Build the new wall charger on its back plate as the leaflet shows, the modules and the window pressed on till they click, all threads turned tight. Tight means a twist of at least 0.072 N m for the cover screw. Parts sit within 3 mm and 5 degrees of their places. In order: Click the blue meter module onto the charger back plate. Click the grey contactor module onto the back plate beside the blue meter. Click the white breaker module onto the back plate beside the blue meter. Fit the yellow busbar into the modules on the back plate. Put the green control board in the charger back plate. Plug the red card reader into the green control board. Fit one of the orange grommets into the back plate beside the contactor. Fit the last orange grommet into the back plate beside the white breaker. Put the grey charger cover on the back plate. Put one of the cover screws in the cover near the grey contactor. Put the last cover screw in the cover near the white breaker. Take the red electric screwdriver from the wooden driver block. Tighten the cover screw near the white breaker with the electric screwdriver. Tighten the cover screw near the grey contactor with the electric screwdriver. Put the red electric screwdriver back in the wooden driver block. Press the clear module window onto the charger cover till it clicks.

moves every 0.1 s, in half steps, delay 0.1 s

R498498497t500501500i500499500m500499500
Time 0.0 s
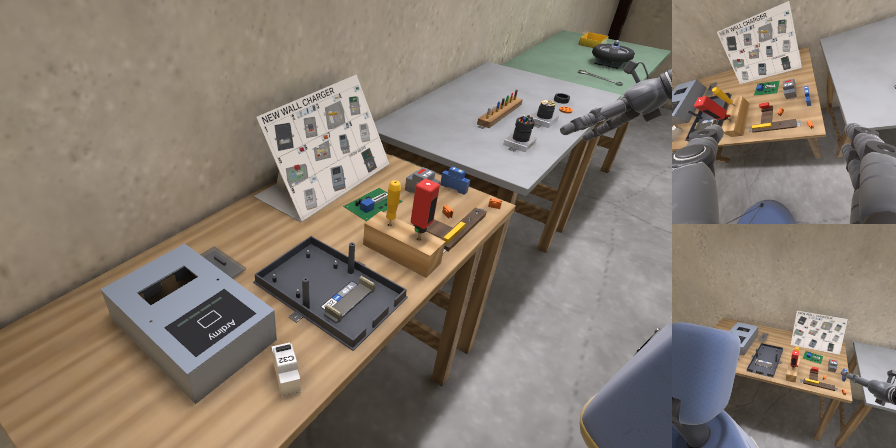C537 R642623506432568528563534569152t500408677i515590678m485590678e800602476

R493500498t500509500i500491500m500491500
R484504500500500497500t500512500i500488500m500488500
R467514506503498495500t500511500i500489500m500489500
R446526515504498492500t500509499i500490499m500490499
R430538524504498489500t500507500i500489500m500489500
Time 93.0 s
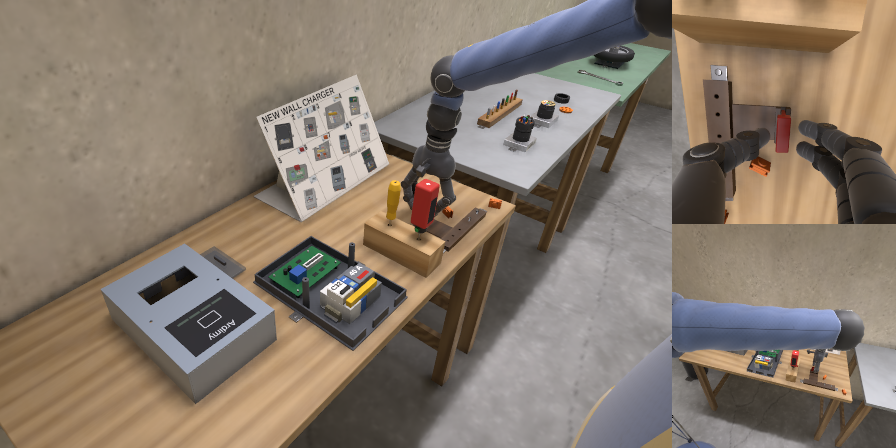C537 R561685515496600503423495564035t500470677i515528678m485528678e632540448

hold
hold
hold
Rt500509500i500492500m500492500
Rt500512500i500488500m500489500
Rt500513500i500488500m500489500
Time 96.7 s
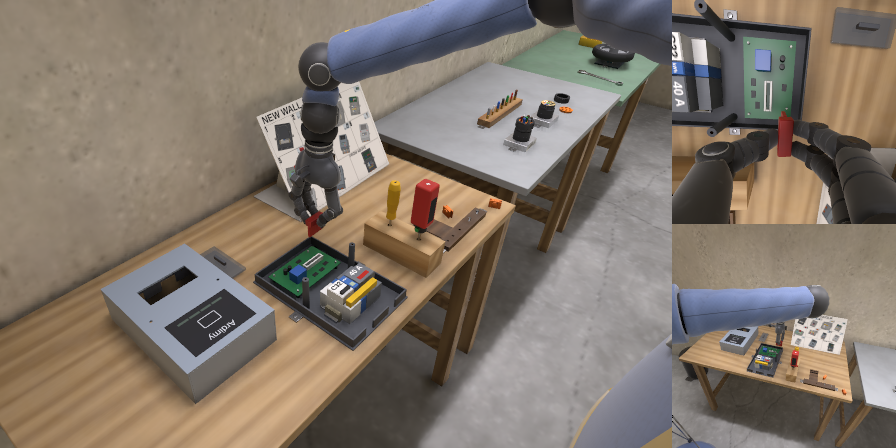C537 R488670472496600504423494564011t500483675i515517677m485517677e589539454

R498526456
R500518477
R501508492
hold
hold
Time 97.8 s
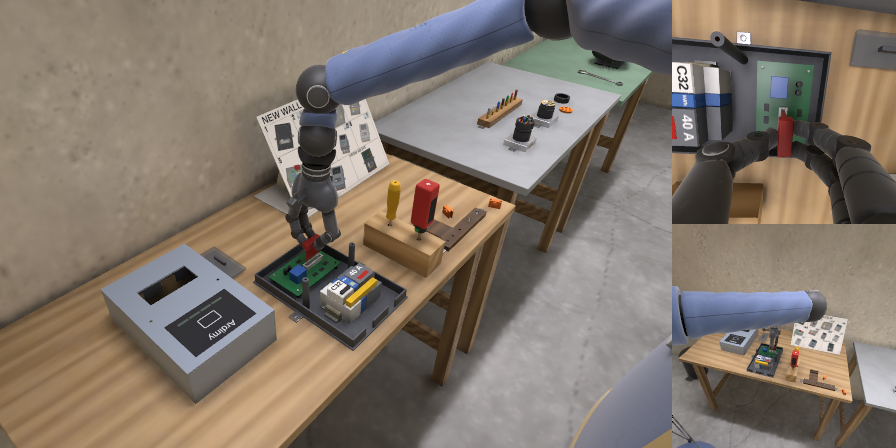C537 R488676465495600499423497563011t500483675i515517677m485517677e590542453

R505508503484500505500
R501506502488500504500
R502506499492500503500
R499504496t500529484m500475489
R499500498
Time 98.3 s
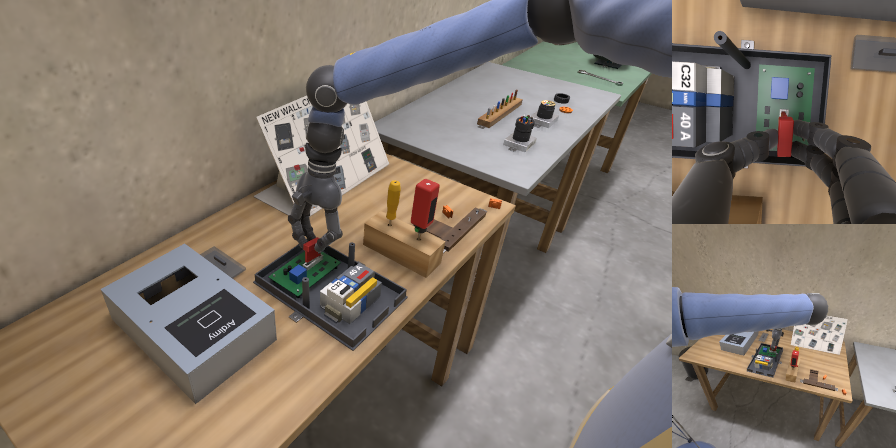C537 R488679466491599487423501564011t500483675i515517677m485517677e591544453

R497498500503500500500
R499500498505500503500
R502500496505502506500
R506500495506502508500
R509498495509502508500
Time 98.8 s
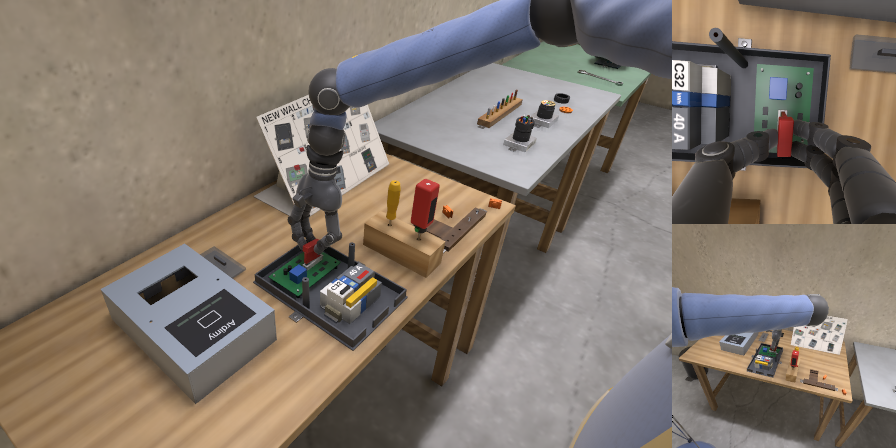C537 R488680466488599490423497564011t500483675i515517677m485517677e594545453

R508498494511502507500
R504498492514500504500
R499500493514500499500
R498500491514500492500
R495500491513500490500
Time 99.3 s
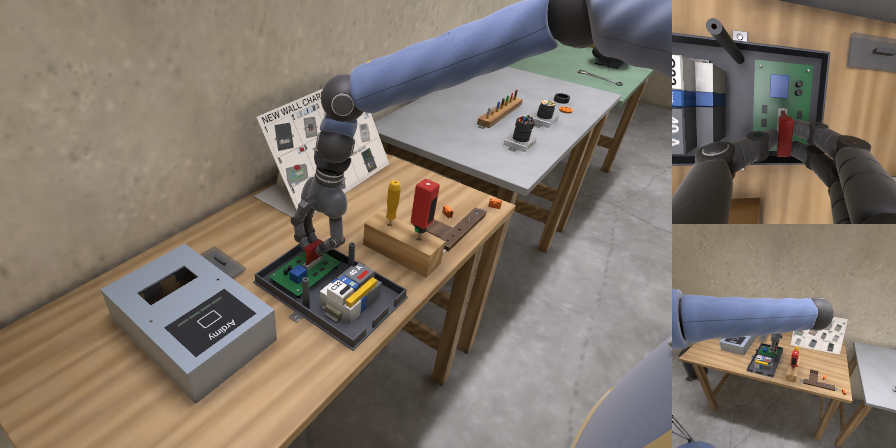C537 R489680465485599501424488564011t500483675i515517677m485517677e597545453

R495502491511500491500
R498504494508500494500
R499504496
R500504497
R499504496
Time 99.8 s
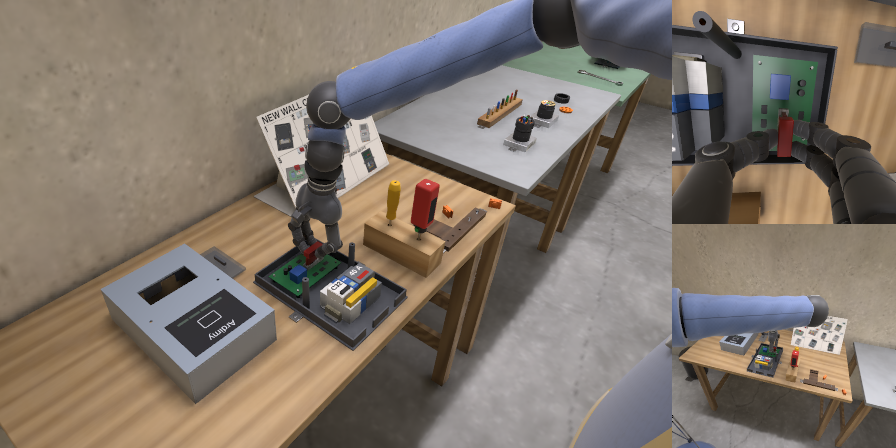C537 R488682465491599508423488563011t500483675i515517677m485517677e592545453

hold
hold
hold
Rt500522489i500481492m500481492
Rt500508497i500493498m500493498
Rt500499500i500501500m500501500
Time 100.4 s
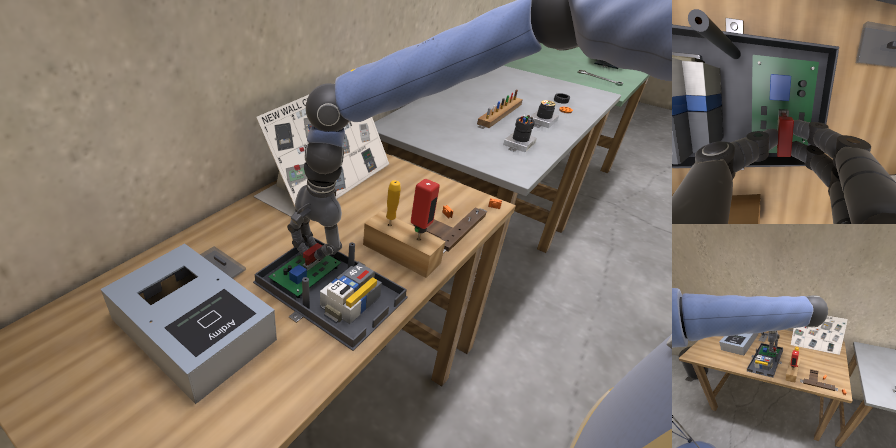C537 R488683464491599508423488563012t500483675i515517677m485517677e592546453

Rt500498500i500502500m500502500
Rt500497500i500503500m500503500
Rt500497500i500504500m500504500
Rt500492500i500507500m500508500
Rm500506500
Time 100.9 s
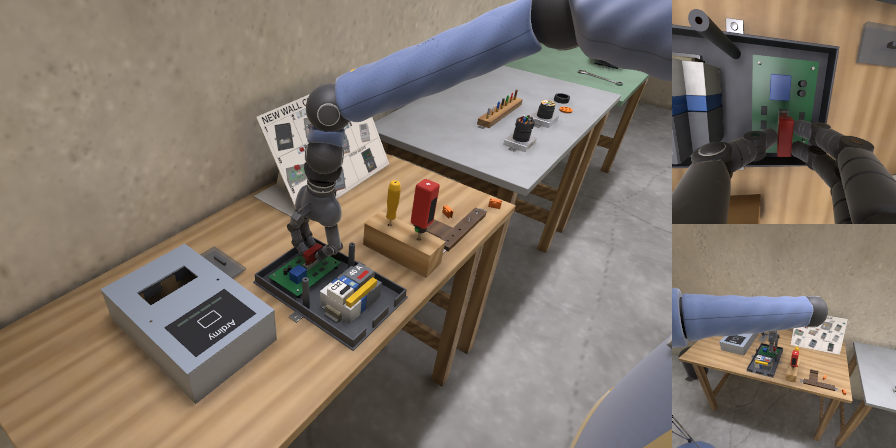C537 R488683464491599507423488563019t500479676i515521678m485521677e592546453

Rt500494501m500504501
hold
hold
R500492497e496494501
R500484497
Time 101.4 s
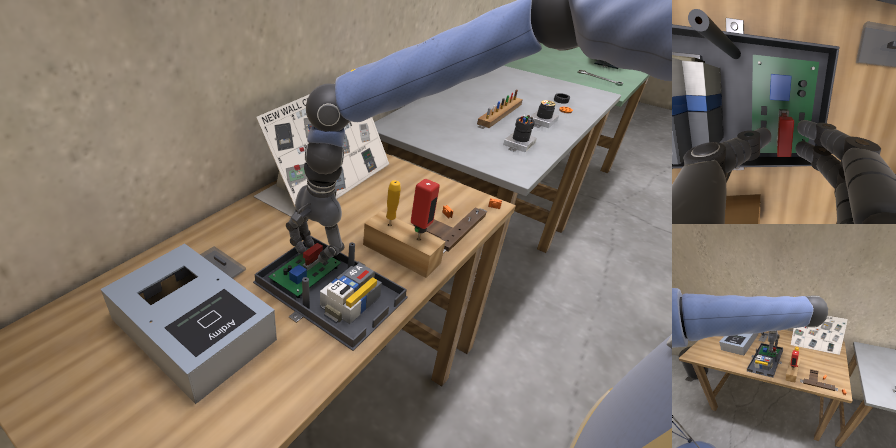C537 R488683464491599507423488563033t500472677i515527678m485527678e592545453

R500466497
R502450499
R500436497
R500432497
R498442497e504478502
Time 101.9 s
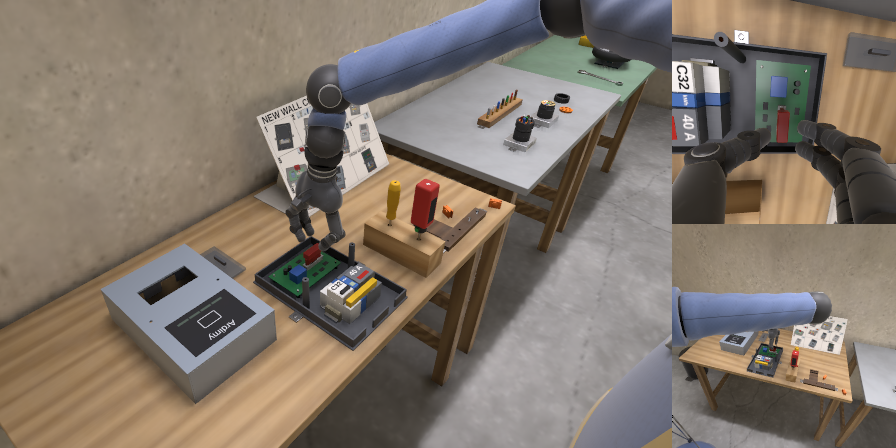C537 R488670464490599508423488563033t500472677i515527678m485527678e595540454

R500460497e501482502
R500480497
hold
hold
R500496497
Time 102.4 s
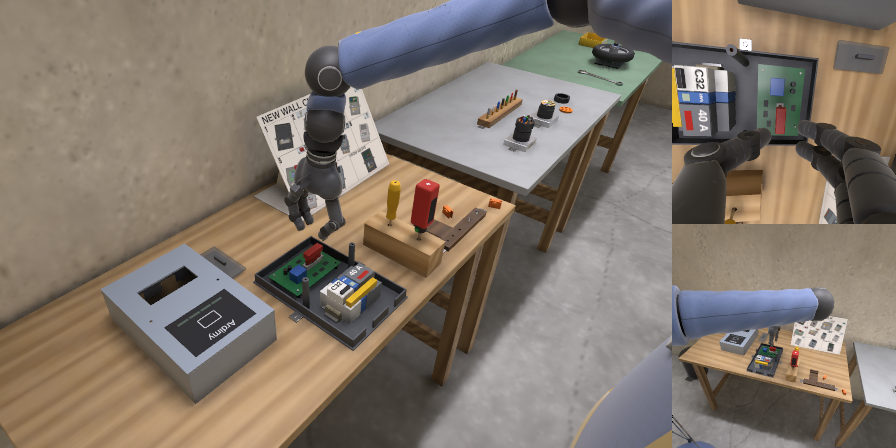C537 R488665464491599507423488563033t500472677i515527678m485527678e596537454

R502494499t500496500i500504501m500504500
R505490506t500492500i500508501m500508500
R509484518500498500500t500493500
R518472539500496500500i500505500
R527462557500492500500
R538450574500490497500e530476499
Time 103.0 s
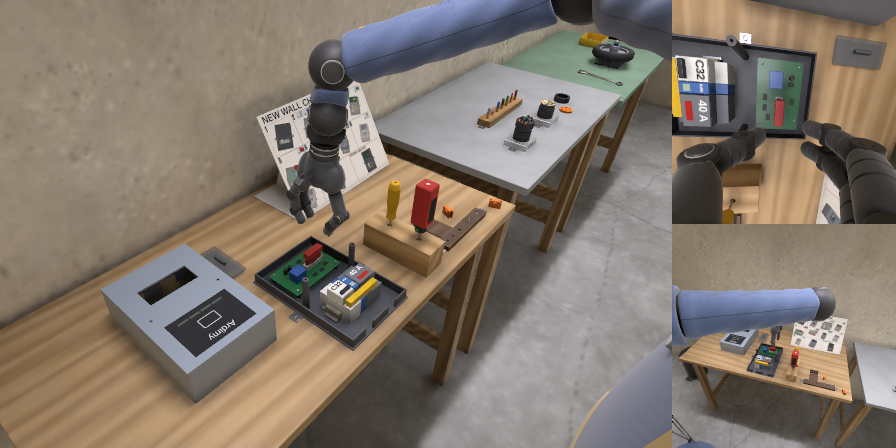C537 R491662471491599507422488561047t500464677i515534678m485534678e600535454

R549442581500488497500e528472501
R557436585499488498500e537468499
R561438584499488498500e538470496
R569446581500486497500
R577458579500486497500
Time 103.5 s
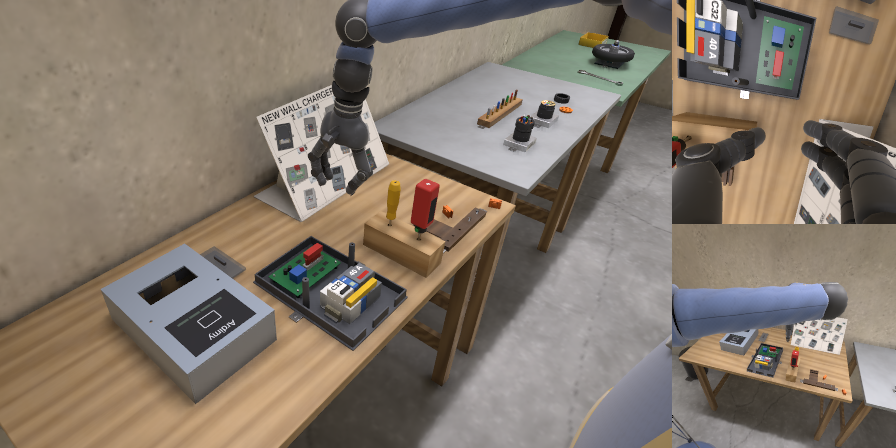C537 R503649491491599505416490553048t500464677i515534678m485535678e609528453

R588472576500486497500
R593482572500486497500
R596492570500486497500e533496494
R602496568500486497500e533498494
R605496562500486497500e536500494
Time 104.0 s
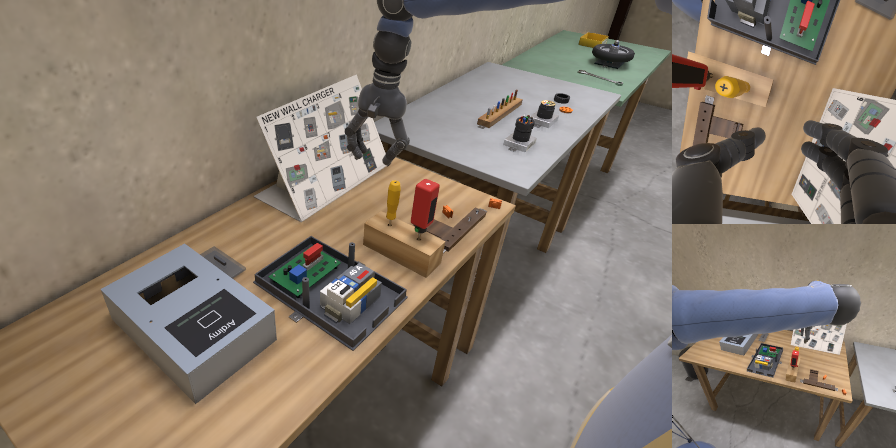C537 R528643513492600503409492541048t500464677i515535678m485535678e623525451

R607496558500486497500e533504494
R608496553502486499500e532502492
R608500547500486497500
R609512541500486497500
R606528534500486497500
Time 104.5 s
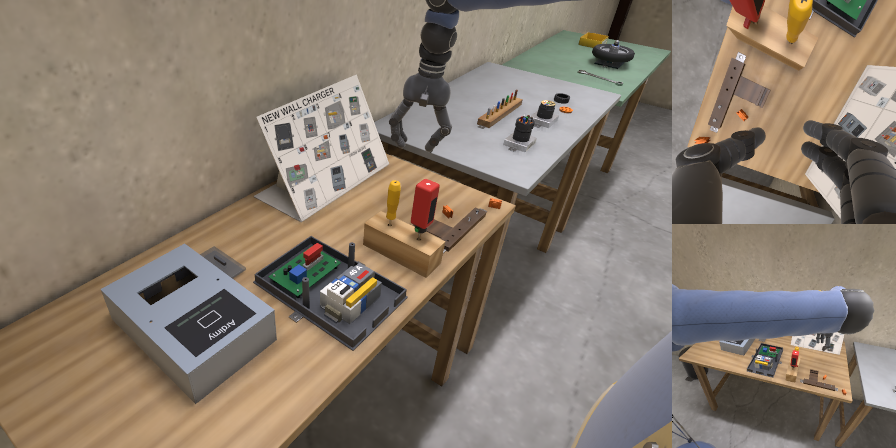C537 R554643527493600502405493530048t500464677i515535678m485535678e632524449

R605538527502488499500
R606550521502488499500
R605558514500486497500
R604560510500486497500
R602556501502488499500
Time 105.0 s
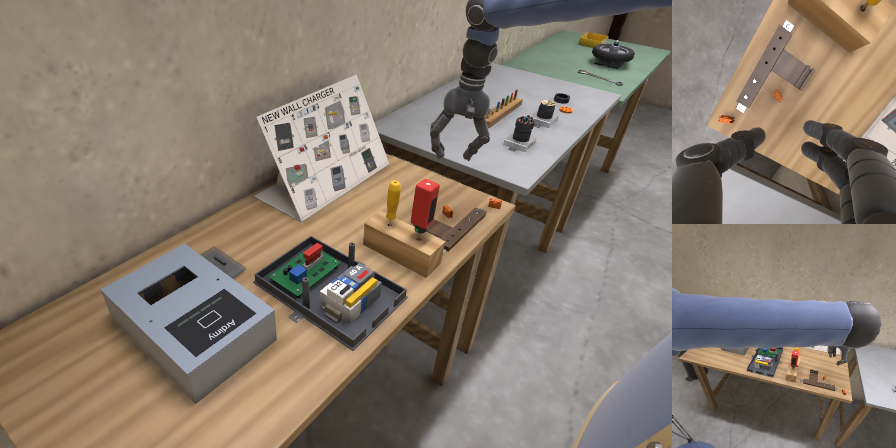C537 R584657535495600501401495516048t500464677i515535678m485535678e642530446

R604556497502488499500
R604556490502488499500
R593554485502488499500
R574548485502492499500
R553542489502494499500
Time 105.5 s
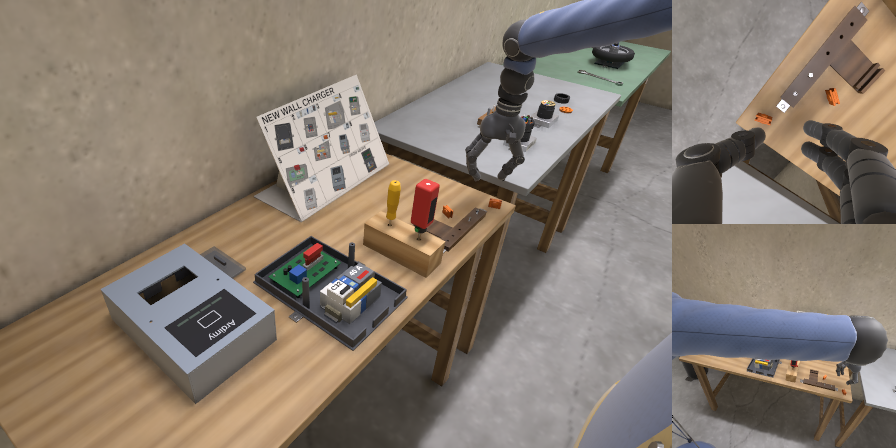C537 R610672534496600501400496505048t500464677i515535678m485535678e651534442

R527530492e485512510
R512520493
R503506498
hold
hold
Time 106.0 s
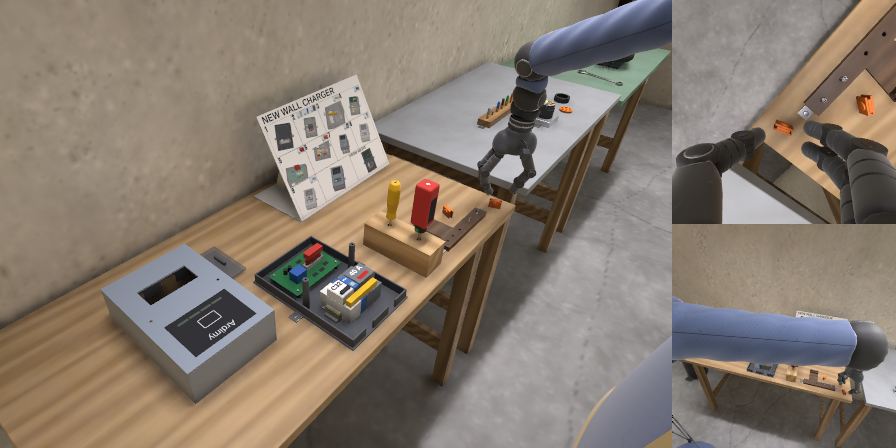C537 R616679533496600501400496503048t500464677i515535678m485535678e651535442

hold
R501500494
R499506496
R499518496
R500526497
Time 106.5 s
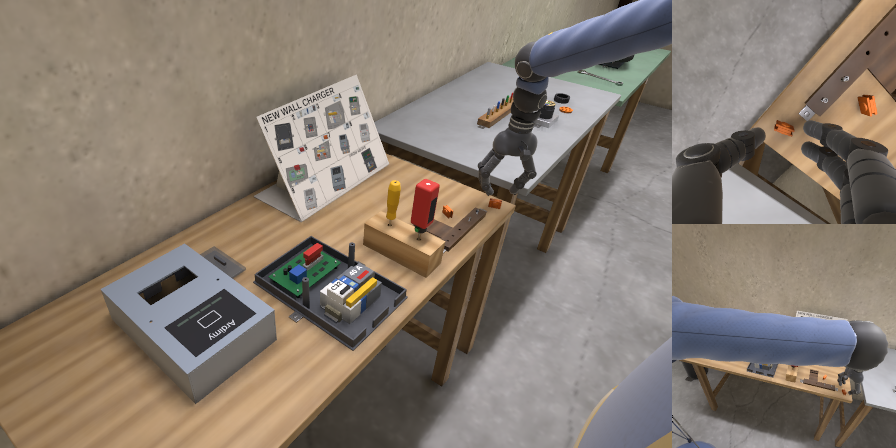C537 R616680533496600501400496503048t500464677i515535678m485535678e651535442

R502530496
R502528496500502500500
R502524496
R502518496
R502510496
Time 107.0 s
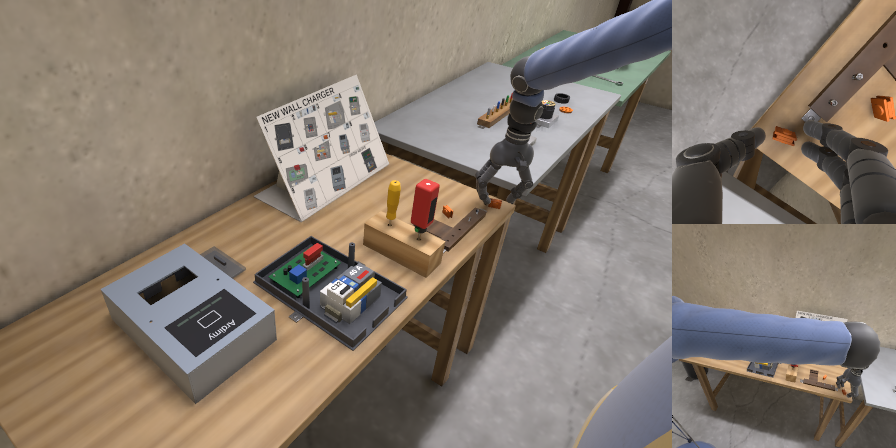C537 R616689533496600500400496504048t500464677i515535678m485535678e647540443

R500504497
hold
hold
hold
Rt500509500i500491500m500491500
Rt500512500i500488500m500488500
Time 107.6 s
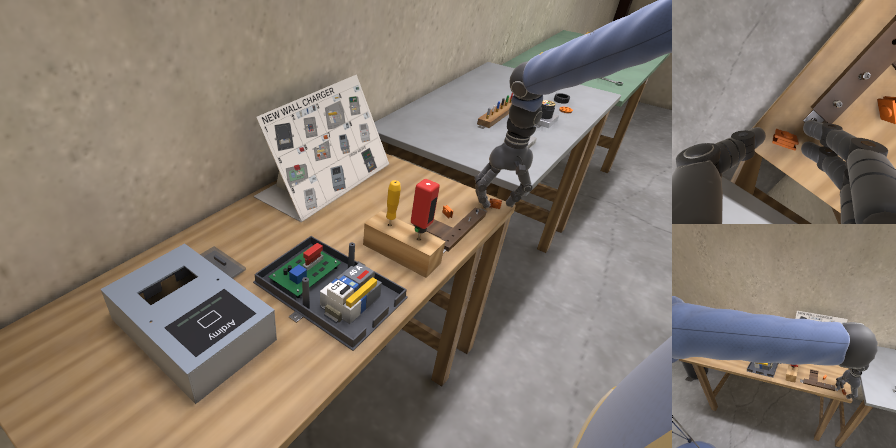C537 R616691533496600501400496504046t500465677i515533678m485534678e646540444

Rt500512500i500488500m500488500
Rt500503499i500497499m500497499
Rt500506497i500496498m500495498
Rt500511495i500493497m500491496
Rt500513496i500491498m500489497
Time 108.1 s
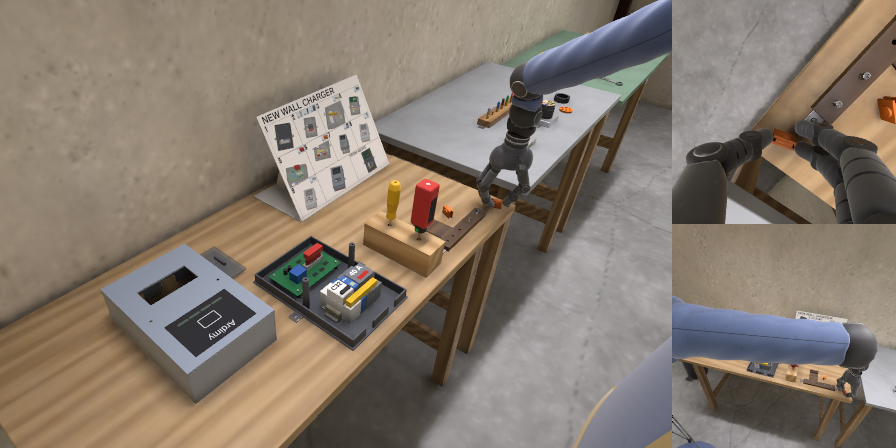C537 R616691533496600501400496504025t500476675i515521677m485526678e646540444

hold
Ri500496499m500487496
R499492496i500497499m500485495
R499486496t500510497m500484495
R501480494
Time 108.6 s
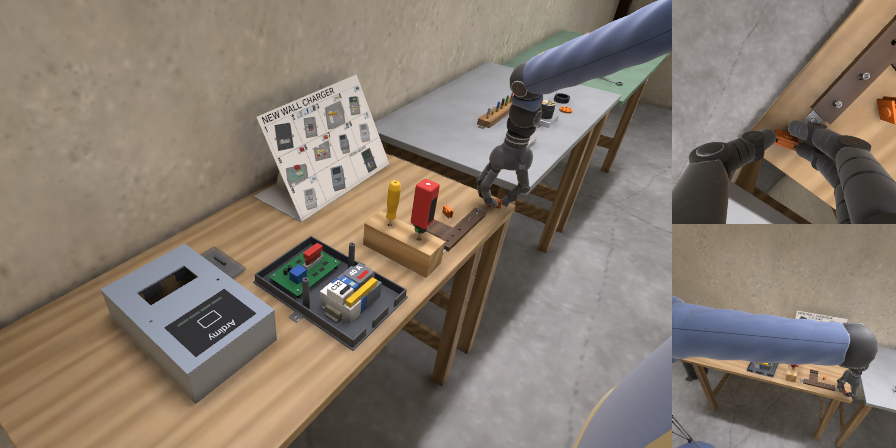C537 R616690533496600501400496504020t500478675i515514675m485527678e647540443

R500468487502496499500
R497450477503490500500
R496432462504486502500
R493420449506480501500
R484422434507476502500
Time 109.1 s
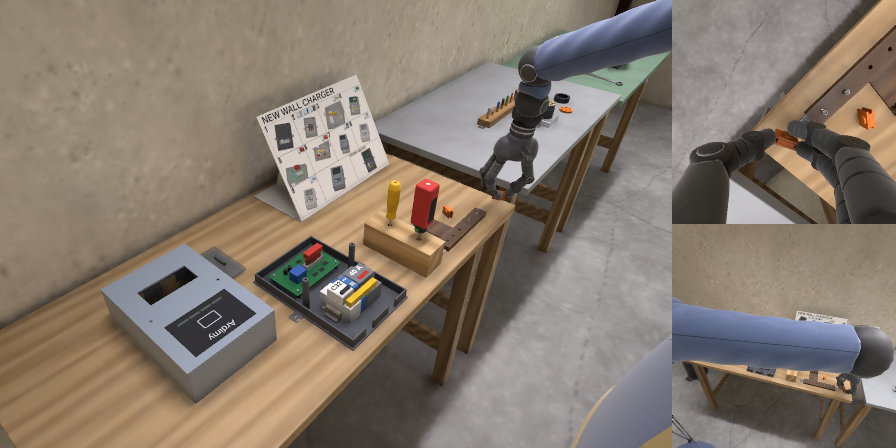C537 R615677526496600504400496494019t500478676i515513675m485527678e661533437

R474434421507472502500
R462452410507470502500
R448474401505470503500
R438490396507470505500
R434498394507470505500e533504471
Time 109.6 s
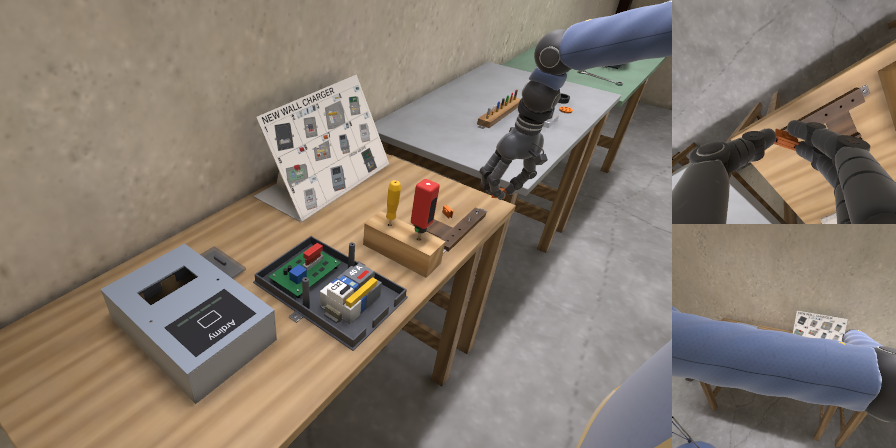C537 R604667504492599510405496468019t500478676i515513675m485527678e679530426

R433498392507470505500e527506476
R431498394505470506500e519506482
R430498395505470506500e514502489
R428500399506470508500
R425500401505470509500
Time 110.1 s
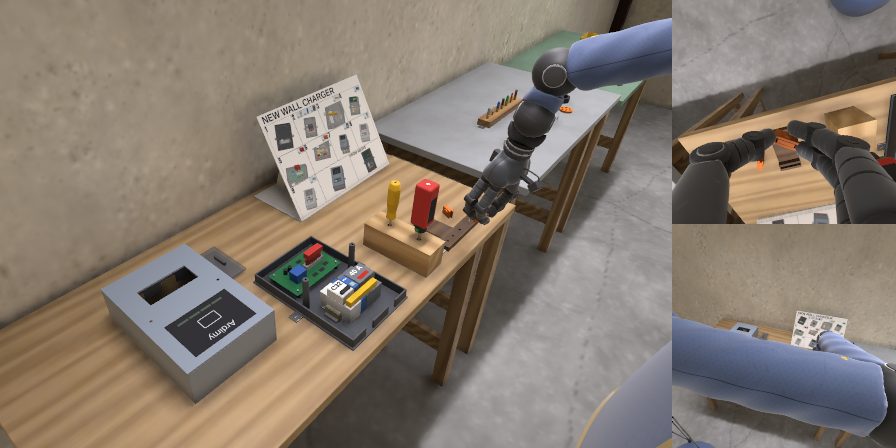C537 R586667477485598514418495444019t500478676i515513675m485527678e685531421

R423500403505470509500
R422500404503470508500
R419500406505468509500
R415500409505468509500
R415500409505470509500
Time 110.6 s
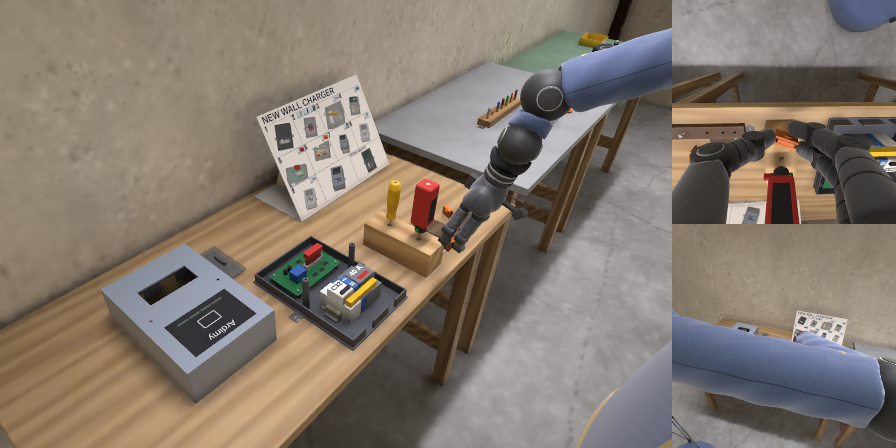C537 R565667453474596513437493423019t500478676i515513675m485527678e680531425

R414500413503470510500
R416506419502470509500
R419518429502470509500e444508539
R428534444502474509500e437506539
R442544462502478509500
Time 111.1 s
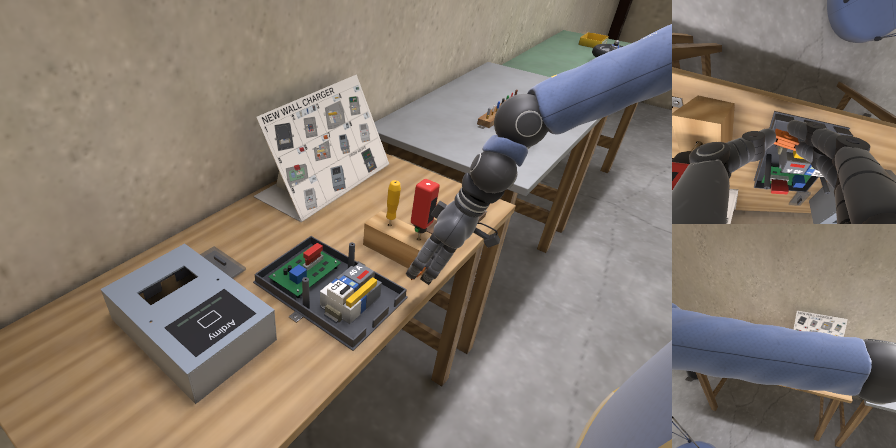C537 R543672434465593508459492409019t500478676i515513675m485527678e666533435

R460550478501484507500
R479542489501490504500
R493528495500494503500
R499512498
hold
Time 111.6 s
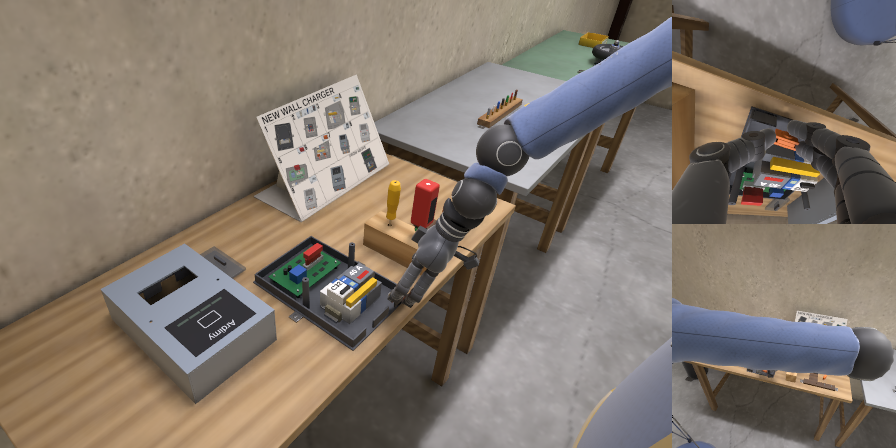C537 R537681431462592504468491406019t500478676i515513675m485527678e657536439

R500498497
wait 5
R500498497
Rt500509497m500483495
hold
hold
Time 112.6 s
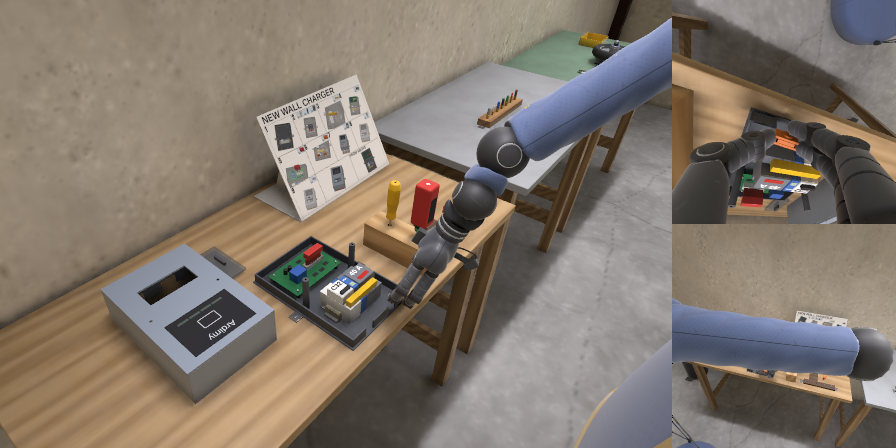C537 R537682431461592504468491406019t500478676i515513675m485526678e657536439

R499500498500498503500
R499504498498496504500
R500508497498496504500
R499510498
R499510498498500501500
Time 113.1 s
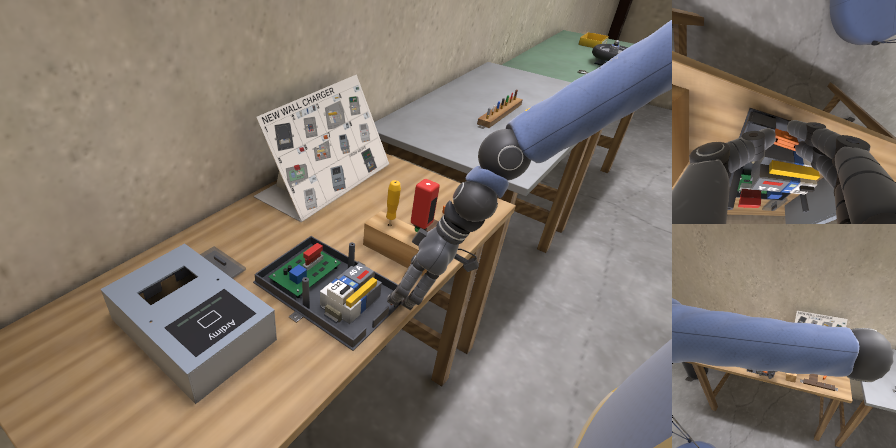C537 R536683431459591502470489405019t500478676i515513675m485526678e657537439

R499508498497500500500
R497502500498500497500
R496498501495500494500
R494498502491500489500
R494496502489500486500
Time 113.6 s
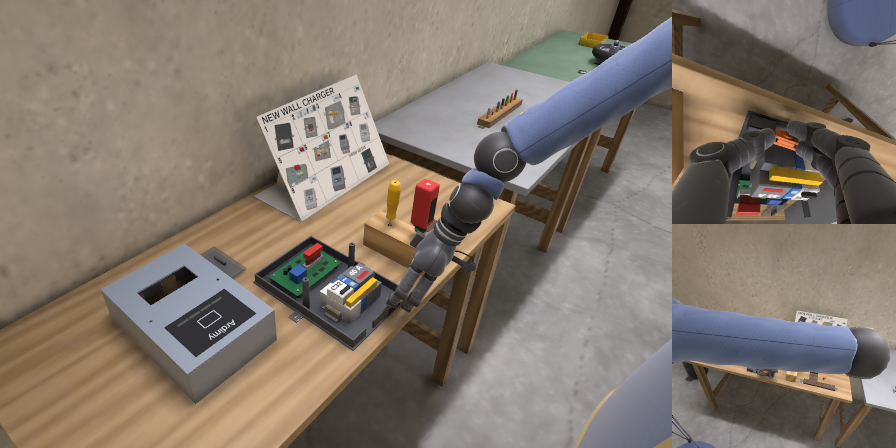C537 R536685431461592500470487405019t500478676i515513675m485526678e655537440

R492496503487500480500
R492494503484500477500
R494494505483500475500
R497494505489500476500
R497496502495500478500
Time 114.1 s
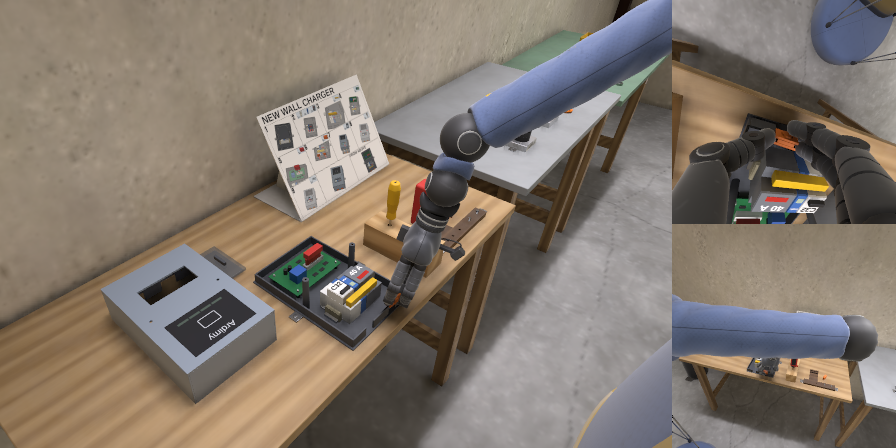C537 R535685432478597486467480408019t500478676i515513675m485526678e639536446

R497498500504500479500
R499500496511500481500
R498502494516502485500
R499504493515502493500
R501506492512500499500
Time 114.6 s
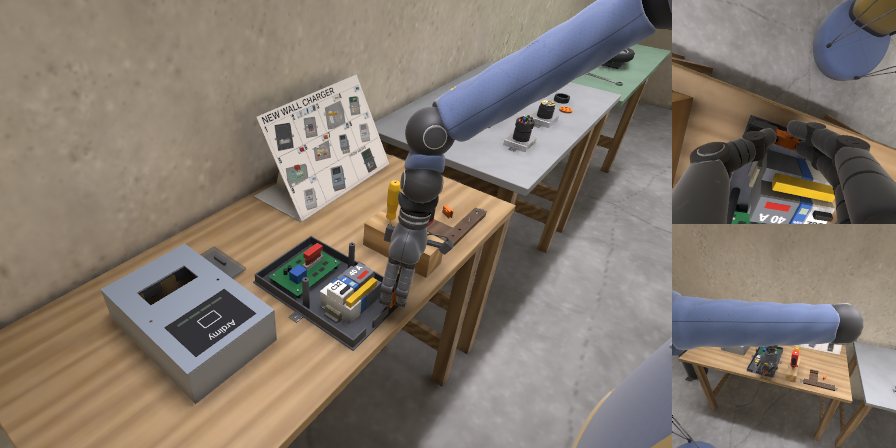C537 R534685432493599493464490407019t500478676i515513675m485527678e628536450

hold
hold
hold
Rt500504499m500491497
Rt500500501m500499500
